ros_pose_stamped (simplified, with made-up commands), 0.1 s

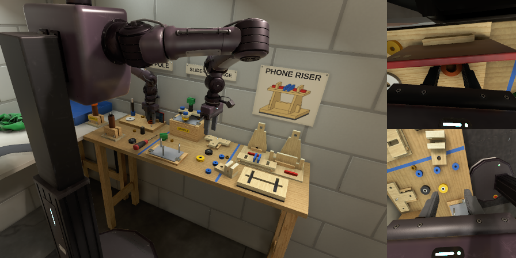R 401 -300 211, 0 0 -100, -100 5 0, 50. L 586 234 34, 0 0 -100, -4 -100 0, 41. Base. Camera -395 -715 649, 76 48 -44, 55 -83 5
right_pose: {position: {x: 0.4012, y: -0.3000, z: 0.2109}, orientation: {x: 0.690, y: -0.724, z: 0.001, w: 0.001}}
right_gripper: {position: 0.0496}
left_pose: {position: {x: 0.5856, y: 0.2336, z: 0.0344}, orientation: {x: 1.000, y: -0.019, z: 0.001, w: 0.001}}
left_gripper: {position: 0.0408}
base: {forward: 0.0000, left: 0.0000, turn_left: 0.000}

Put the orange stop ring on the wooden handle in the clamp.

right_pose: {position: {x: 0.4014, y: -0.3000, z: 0.2109}, orientation: {x: 0.690, y: -0.724, z: 0.001, w: 0.001}}
left_pose: {position: {x: 0.5855, y: 0.2336, z: 0.0536}, orientation: {x: 1.000, y: -0.019, z: 0.000, w: 0.001}}
left_gripper: {position: 0.0308}
